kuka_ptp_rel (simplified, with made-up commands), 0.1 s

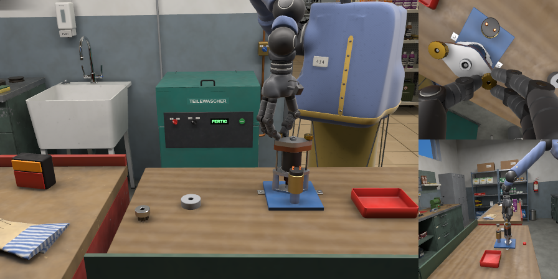R joints 137 9 -136 111 -41 31 -145, 689 7 207, 0 0 -100, 88 -48 0, 12, tips 0 -20 175, 15 14 177, -15 14 177. Torso joints 673. Base. Camera 1693 437 578, -78 -53 -34, -56 83 -2

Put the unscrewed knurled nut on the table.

PTP_REL {A1 -0.33, A2 0.49, A3 0.78, A4 -0.10, A5 -1.10, A6 -0.02, A7 -0.62}
GRIP(0.0)
SET_torso({t1 -0.9})
